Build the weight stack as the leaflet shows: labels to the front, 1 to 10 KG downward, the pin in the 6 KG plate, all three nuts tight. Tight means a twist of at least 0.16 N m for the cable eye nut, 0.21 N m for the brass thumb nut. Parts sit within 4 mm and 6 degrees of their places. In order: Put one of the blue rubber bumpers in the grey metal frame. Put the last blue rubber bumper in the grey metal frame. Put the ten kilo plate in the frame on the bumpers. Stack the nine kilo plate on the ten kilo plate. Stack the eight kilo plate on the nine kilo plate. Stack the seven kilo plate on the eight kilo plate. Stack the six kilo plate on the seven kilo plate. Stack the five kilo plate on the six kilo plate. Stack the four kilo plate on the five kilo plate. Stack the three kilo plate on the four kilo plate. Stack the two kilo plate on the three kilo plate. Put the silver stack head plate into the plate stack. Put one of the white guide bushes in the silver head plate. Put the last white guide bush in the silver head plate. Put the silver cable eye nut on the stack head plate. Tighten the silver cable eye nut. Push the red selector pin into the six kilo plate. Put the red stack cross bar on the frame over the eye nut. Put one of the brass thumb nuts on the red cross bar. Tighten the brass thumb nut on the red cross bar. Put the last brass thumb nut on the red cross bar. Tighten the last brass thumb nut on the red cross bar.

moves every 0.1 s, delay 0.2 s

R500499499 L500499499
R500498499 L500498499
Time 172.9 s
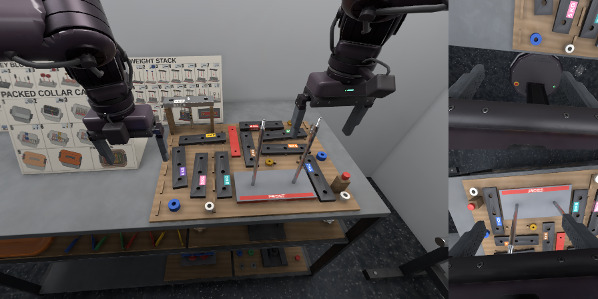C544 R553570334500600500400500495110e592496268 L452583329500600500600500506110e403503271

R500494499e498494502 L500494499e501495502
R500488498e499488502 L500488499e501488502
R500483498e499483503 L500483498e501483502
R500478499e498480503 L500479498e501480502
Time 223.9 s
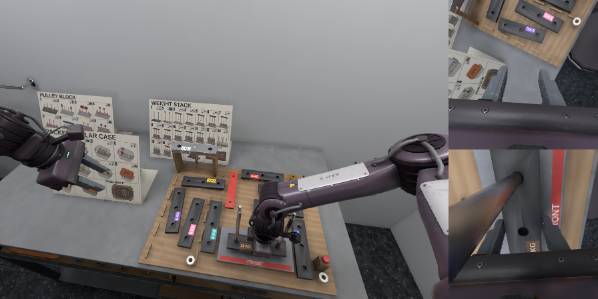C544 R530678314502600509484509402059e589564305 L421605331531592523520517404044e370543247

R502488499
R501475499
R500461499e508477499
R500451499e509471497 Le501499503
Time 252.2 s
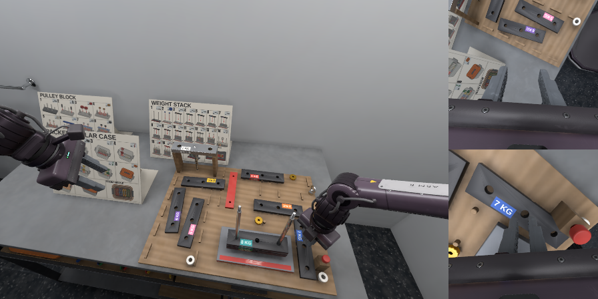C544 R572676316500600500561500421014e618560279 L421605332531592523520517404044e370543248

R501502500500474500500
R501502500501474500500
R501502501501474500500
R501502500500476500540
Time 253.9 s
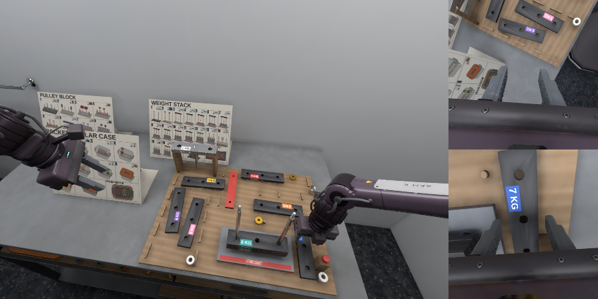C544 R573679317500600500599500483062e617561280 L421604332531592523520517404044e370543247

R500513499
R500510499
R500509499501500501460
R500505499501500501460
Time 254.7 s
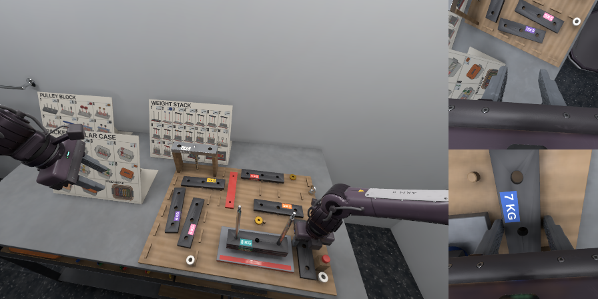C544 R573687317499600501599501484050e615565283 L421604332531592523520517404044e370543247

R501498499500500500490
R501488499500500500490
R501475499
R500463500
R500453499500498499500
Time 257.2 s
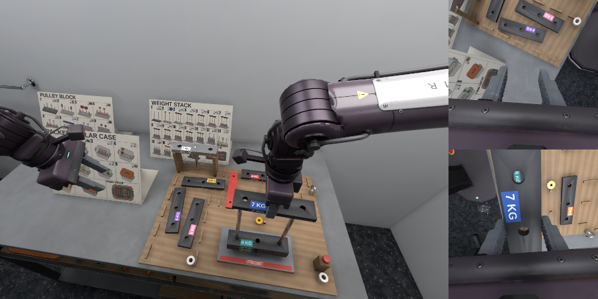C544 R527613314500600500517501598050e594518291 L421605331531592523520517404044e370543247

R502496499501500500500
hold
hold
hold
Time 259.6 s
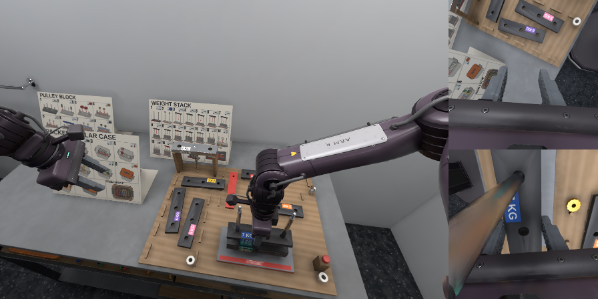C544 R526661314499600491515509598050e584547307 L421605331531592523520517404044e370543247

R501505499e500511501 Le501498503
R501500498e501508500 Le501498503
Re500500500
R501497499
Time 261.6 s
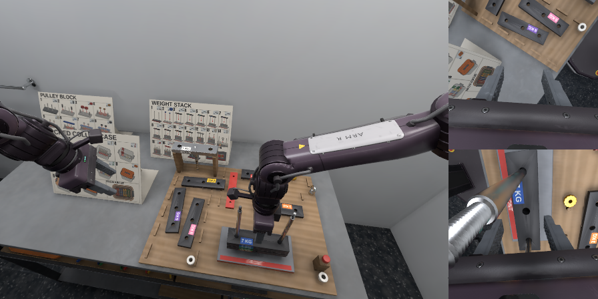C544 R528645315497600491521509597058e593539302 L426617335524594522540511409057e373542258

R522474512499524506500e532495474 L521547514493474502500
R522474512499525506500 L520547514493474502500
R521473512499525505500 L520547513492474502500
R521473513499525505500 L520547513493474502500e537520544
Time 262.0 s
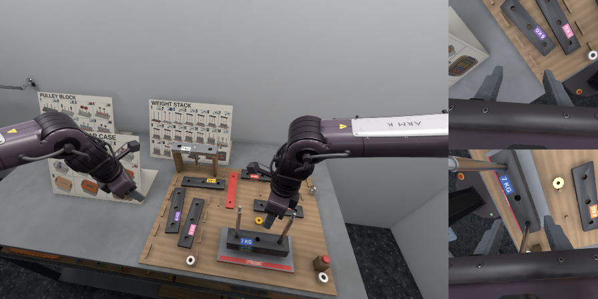C544 R536633320486599493551513585058e607537289 L434638342513598517572503431057e383545277

R521474513499525505500 L519547513493474502500e538523539
R521475513499525505500 L519546513493475501500e540530535
R521475513499524506500 L520544513493476501500e542531528
R522475513499524506500 L518541511493478502500
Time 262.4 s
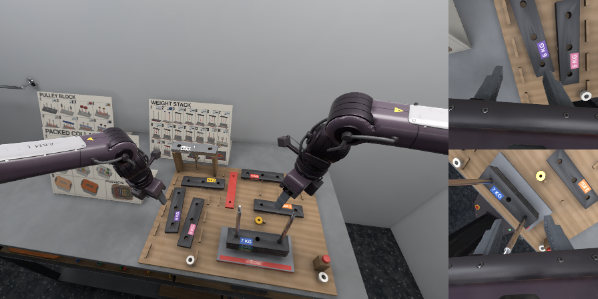C544 R545621326476597499579520559058e617538277 L443659348505600509593499464057e399555294

R522476514499525505500 L514530508495483501500
R522478514499525505500 L509520504497488501500
R521481513499525505500 L502510502
R521483513499524505500
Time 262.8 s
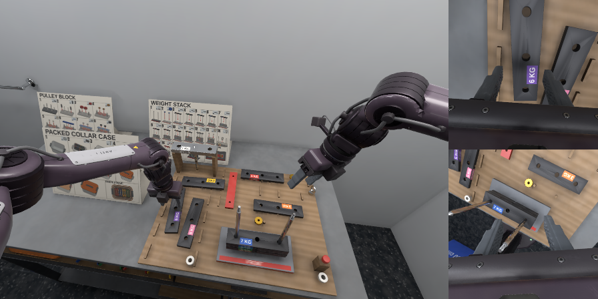C544 R555610333469595508593528524058e622542266 L450676353501600500600499494057e414567301

R517490511499519504500
R513497509500513503500 L499499498
R507500505500507501500
L500499499500499499500
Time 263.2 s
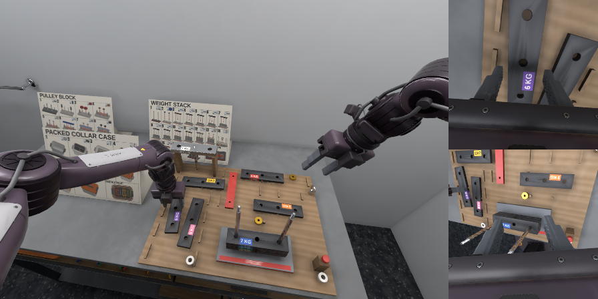C544 R564605339466592518593535493058e625545262 L450677353500600499600500497057e415568301

L499499499
L498499499500500500500
hold
L500499499
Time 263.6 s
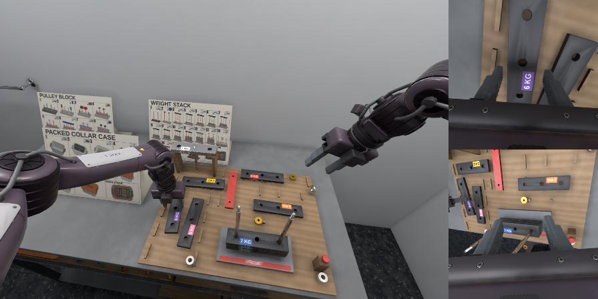C544 R565605339466592519593536490058e625545261 L450677353501600499600499497057e415568301

hold
R498499498 L499500499
L498500499
hold
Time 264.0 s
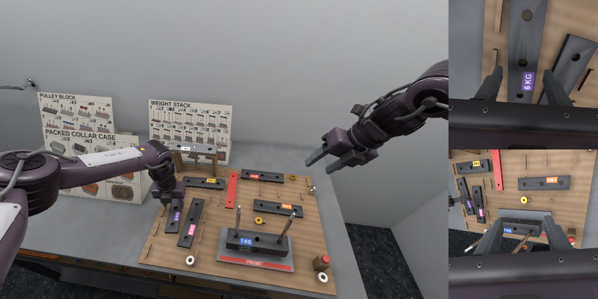C544 R565605339467592519593536490058e625545261 L451677353501600499600499497057e415568301

hold
hold
L500508497
L500517496
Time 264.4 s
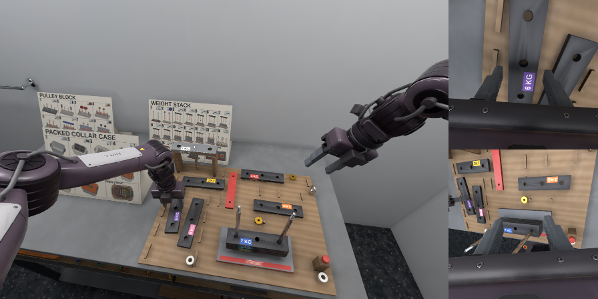C544 R565605339467592519593536490058e625545261 L450678353501600499600499497057e415568301

L499517496
L498514498
L499511499
L500509498500499500460
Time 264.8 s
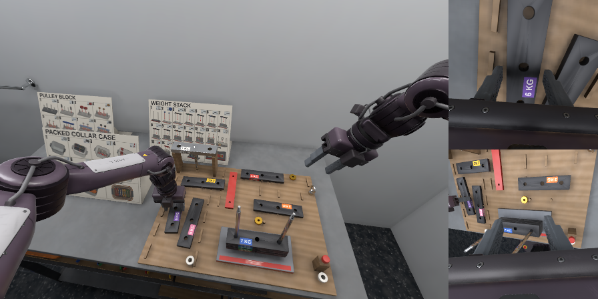C544 R565605339467592519593536490058e625545261 L450685353501600499600499497057e417572301

L499505498501499500460
L499501498501500500460
L499499499500500500460
L500497499500500500490
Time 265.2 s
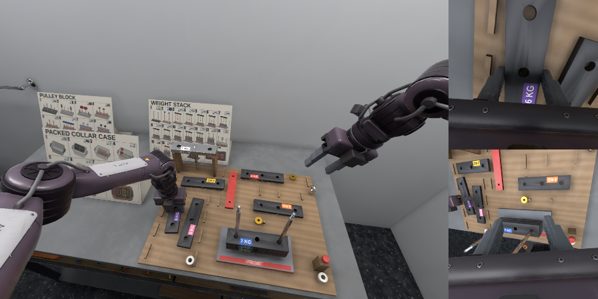C544 R565605339467592519593536490058e625545261 L450688352501600500600499498050e418574300

L501488498500501500490
L503475497500503500490e494483501
L510459495501509500500e492473503
L519447490501517499500e492467503
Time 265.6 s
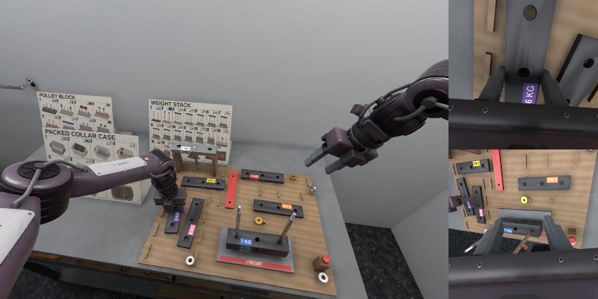C545 R565605339467592519593536490058e625545261 L451683351501600499600499496050e416571300

L524443487500521499500
L526444487500522500500
L527445487501523500500
L527444487501523500500e507468502
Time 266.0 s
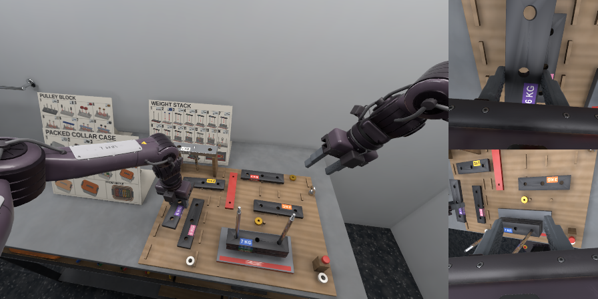C544 R565605339467592519593536490058e625545261 L461662347501600499594499467050e413557301

L526444486500523500500e508467501
L527444485500523500500e510468500
L529446485501523499500e516462499
L532448484501524499500e521460498
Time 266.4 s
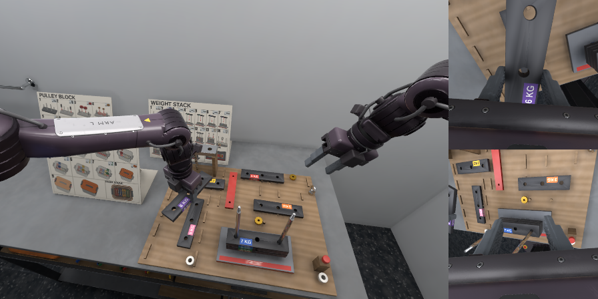C545 R565605339466592519593536490058e625545261 L471641341500600499579499439050e414546301

L535453482500525500500e527464498
L540459479500526500500e531465496
L544467477501526499500e533472496
L546474476501526499500e535481498
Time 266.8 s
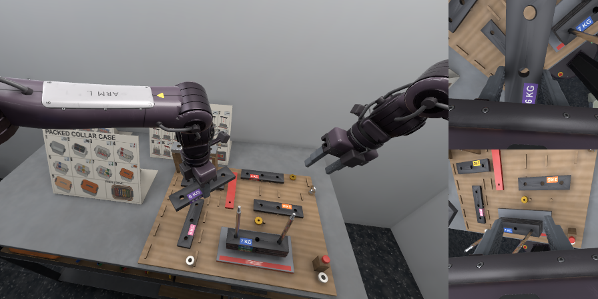C544 R565605339467592519593536490058e625545261 L488619333500600499546499411050e426526299

L549483474500526499500e539489500
L550490474500525499500e542494500
L547496475501522499500e541497499
L542500477501519499500e538500498
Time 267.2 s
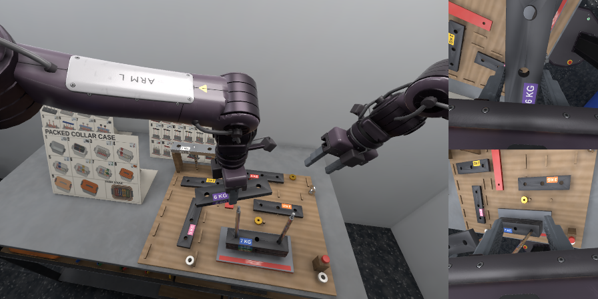C544 R565605339467592519593536490058e625545261 L507612323500600499512499401050e437520299

L530501483500514499500e530502498
L519499489500509499500e520502498
L508497494e511501499
Le505500499
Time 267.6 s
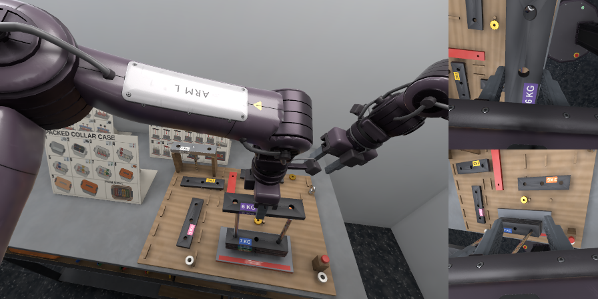C544 R564605339466592519593536490058e624544262 L524614314500600500484500401050e454520298

hold
hold
hold
hold
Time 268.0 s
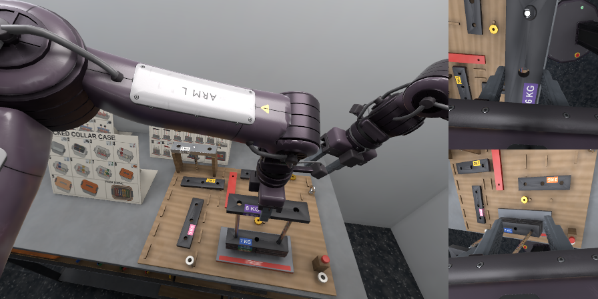C544 R565605339467592519593536490058e625544262 L525614314500600500484500401050e455520297

hold
hold
hold
L498502499
L497507499
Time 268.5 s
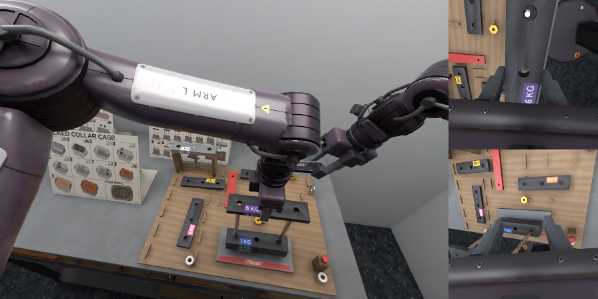C544 R565605339466592519593536490058e624545262 L525614314500600500484500401050e455520297

L498511499
L499512499
L499509498
L499505498
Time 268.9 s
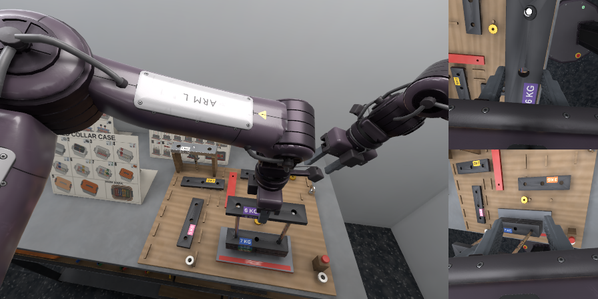C544 R565605339467592519593536490058e624545262 L525619314500600500484500401050e455524299

L499504498
L499505498
L499511499e506506501
L499518499502501500500e507509502
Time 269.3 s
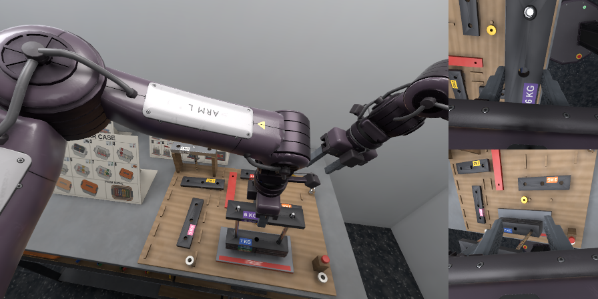C544 R565605339467592519593536490058e624545262 L524624314500600500484500401050e456526300

L499525498504500499500e507514504
L499531498506500498500e507518505
L498536498505500499500e509522505
L498538498503500499500e511523504
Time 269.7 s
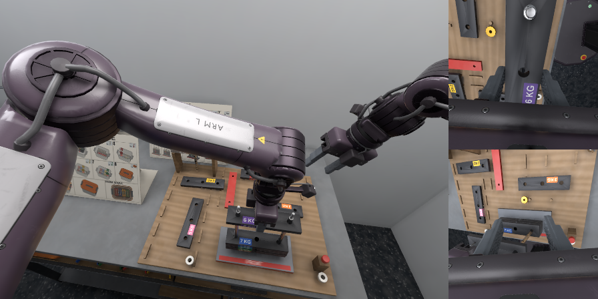C544 R565605339466592519593536490058e624545262 L525635314501600504484504401050e458532302

L499538498e508530505
L499536498e504541506
L498529498e498537505
L498520498e497527503
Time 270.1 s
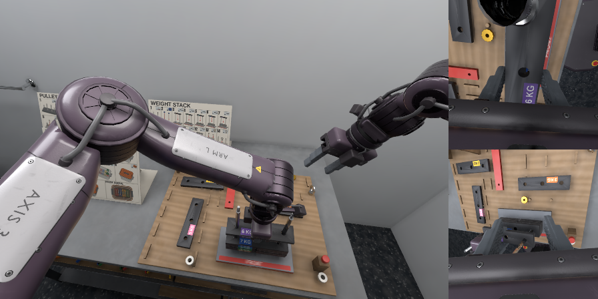C544 R565605339467592519593536490058e624545262 L525653314501600508484508402050e461546304

L499511498e498519502
L499505498501500500500e500512500
Re499498502 L499500498e500508501
L499497498e500502500
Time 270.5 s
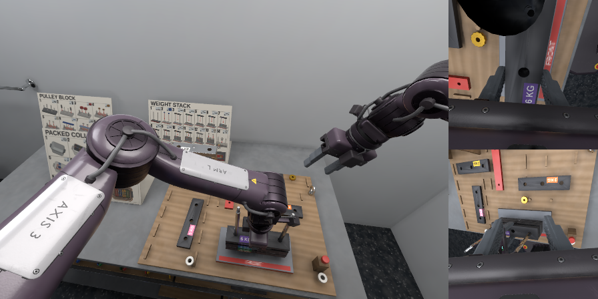C544 R565605339467592519593536490058e624545261 L525663314502600508484508402050e460555305

Le501499500
hold
L499499498500501499510
L499499498500501499508
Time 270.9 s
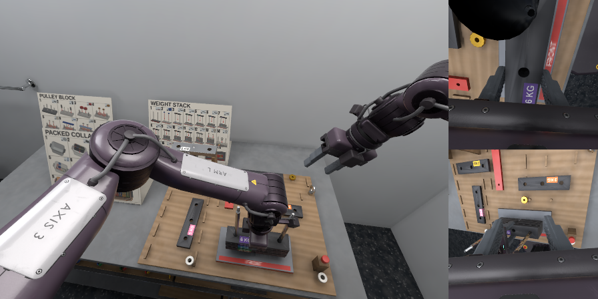C544 R565605339466592519593536490058e624544261 L524664314501600509484509402050e460556305

hold
L499499498500500500500
L499498499
L499488499
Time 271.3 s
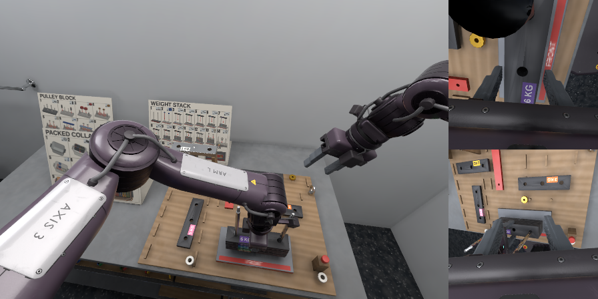C544 R565605339467592519593536490058e624544262 L525664314502600508484509402060e460556305

L499476500
L498464501
L496459505500499500500
L489472521500491500500e491483500
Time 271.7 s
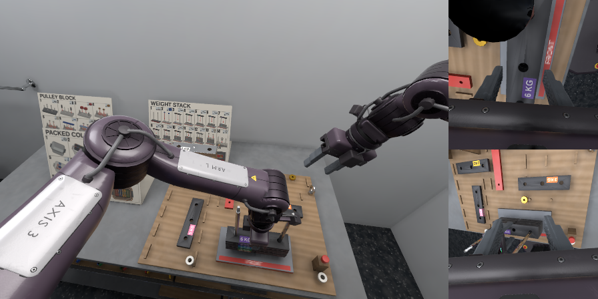C544 R565605339466592519593536490058e624544262 L525657315502600508484509402058e457551305

L482490538499482499500
L478501549498478499500
L476507552498478499500
L475509551499477499500
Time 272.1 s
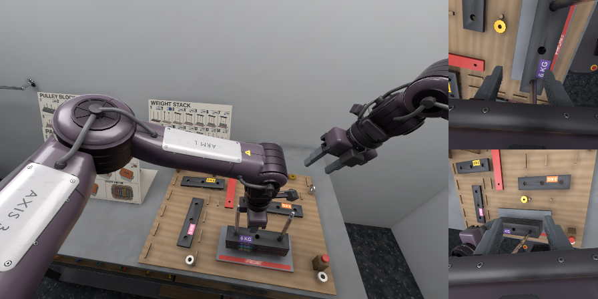C544 R565604340466592519593536490058e624544262 L519646328501600508503508400058e452547307

L474509549499476499500
L471512541499476499500
L469514532500475499500
L466517521500474499500
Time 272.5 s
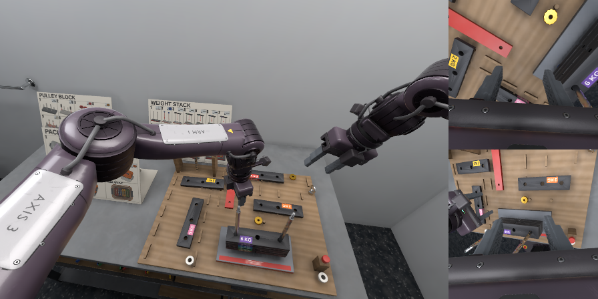C544 R565605339467592519593536490058e625544261 L509651350500600505538504408058e452555306

L464519510499474499500e488513500
L462522497499475499500e477513501
L461524486499475499500
L460526475499475499500
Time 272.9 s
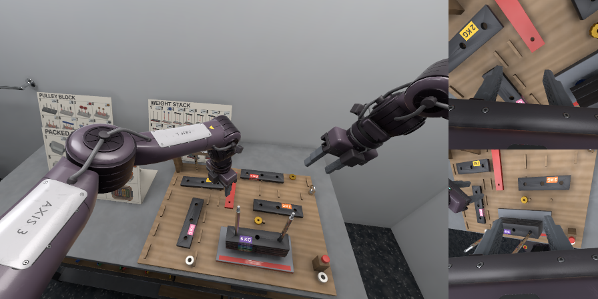C544 R565605339467592519593536490058e624544261 L494660359500600503571502430058e445561307

L461525468499477499500
L464523467499479499500
L468521470499482499500
L477516477499487499500e477508491
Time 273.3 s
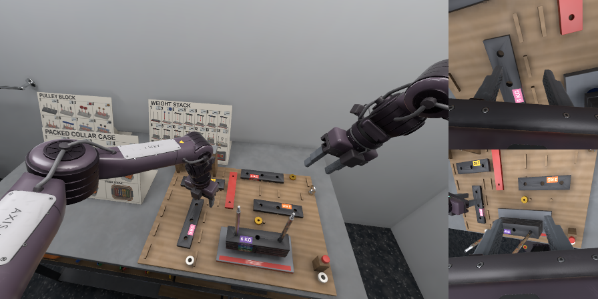C544 R565605339466592519593536490058e625544261 L477671348500600501592500461058e424569304

L485510484499491500500
L492504492500495500500
hold
hold
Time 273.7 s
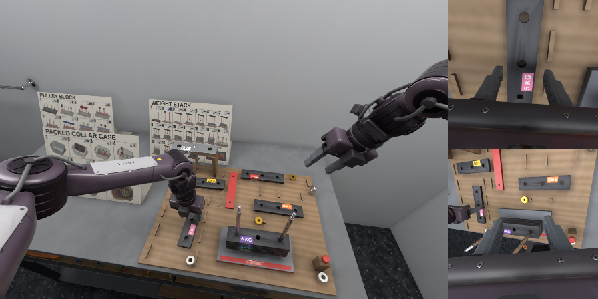C544 R565605339467592519593536490058e625544261 L468677340501600500598500478058e417571301

hold
L499508499499500500500
L499517498
L499517498499500500500
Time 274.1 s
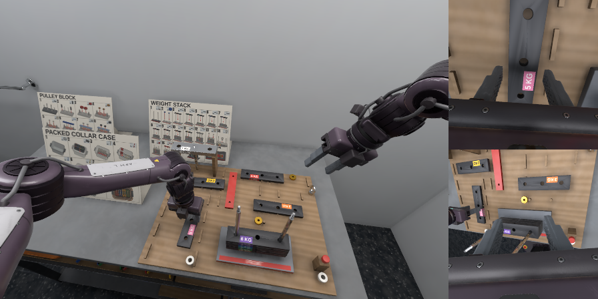C544 R565605339467592519593536490058e625544261 L468679340501600500598499479058e416572301

L500513499
L500511498
L499509498500500500460
L499505499500500500460
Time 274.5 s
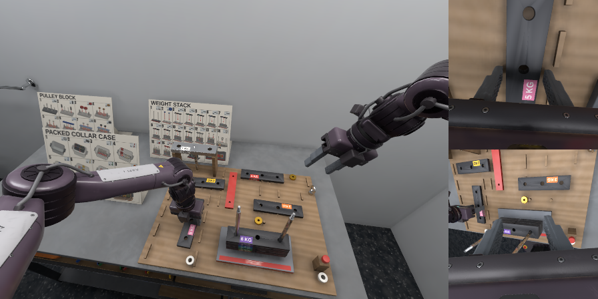C544 R565605339467592519593536490058e625544261 L468686339501600499598499479058e418575300

L499501499500500500460
hold
L499499499500500500490
L499499499500500500490
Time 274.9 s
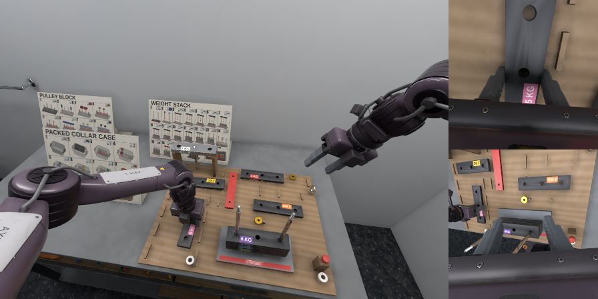C544 R565605339466592519593536490058e625544261 L468688339501600498598499479050e419577300

L499497499500500500490
L500487498
L502474498500503500500
L510458497501510499500e495475505
L516446493501518499500e498469507
L520441491501522500500e502467507
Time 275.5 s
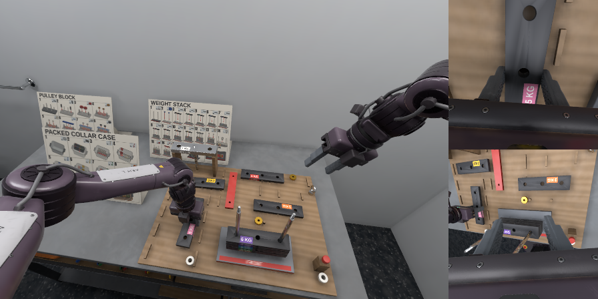C545 R565605339467592519593536490058e625544261 L469681338501600498597499475050e417571300

L522441490501523500500e506468507
L523442490501524500500e508464506
L523442490500524499500e512455504
Re499496503 L522442490500524499500e517449502
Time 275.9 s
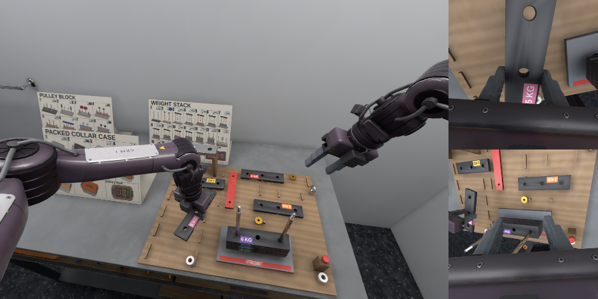C544 R565605339466592519593536490058e625545261 L478657334500600499583499445050e418556303

L522441490501524500500e519451499
L525443488501525500500e522452496
L528447486500525500500e523459494
L532450486501525499500e528459491
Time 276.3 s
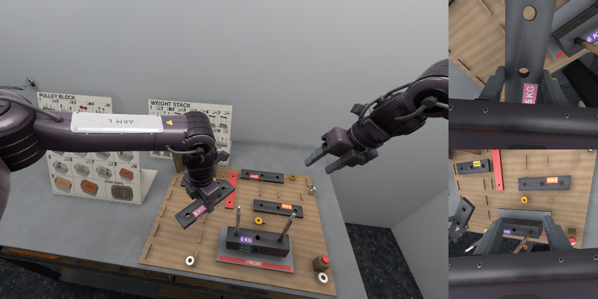C545 R565605339467592519593536490058e625544261 L488633330500600499557499418050e426535302

L536457485501526499500e532463489
L542468482501526500500e537476492
L547479479500525499500e541487495
L547489479500523499500e542494496
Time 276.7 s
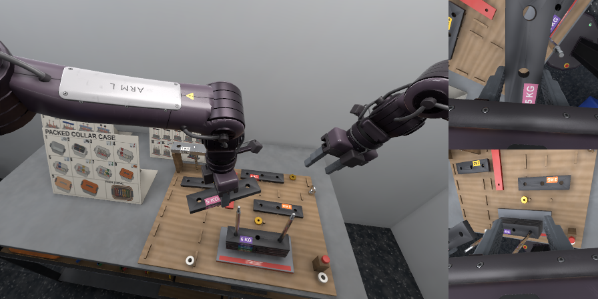C544 R565605339467592519593536490058e625544261 L500615325499600499525499403050e435522299

L543496482501519499500e539498496
L529503487501512499500e528503498
L513507493500506499500e516506501
L502505497e507505502
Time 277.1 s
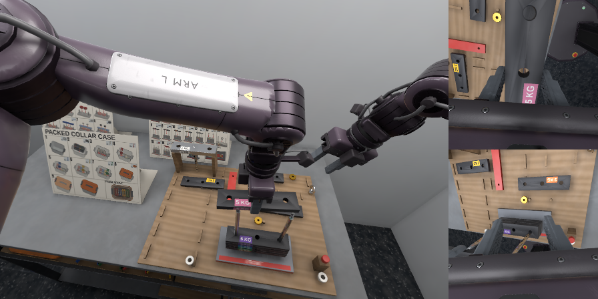C544 R565605339466592519593536490058e624544261 L523611315499600500487500401050e454518297

Le503501500
hold
hold
hold
